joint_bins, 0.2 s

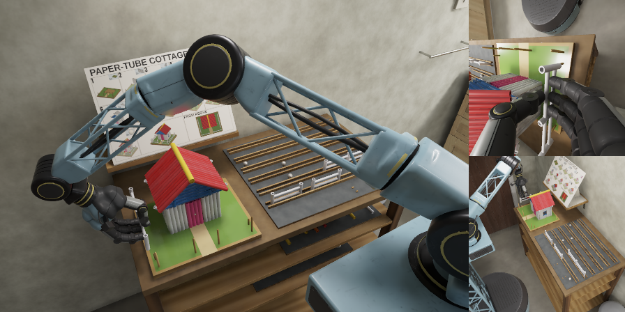R joints -26 69 37 69 -51 87 -15, 636 444 121, -5 -53 -85, 4 84 -53, 3, tips 0 -15 176, 30 11 179, 0 11 178, -30 11 178. Torso joints 605. Base. Camera -77 489 870, 70 -35 -62, -47 -88 -3

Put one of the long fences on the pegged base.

129 130 126 130 127 124 129 0 128 128 128 128 128 128 128 128 128 128 128 128 128 128 128 128
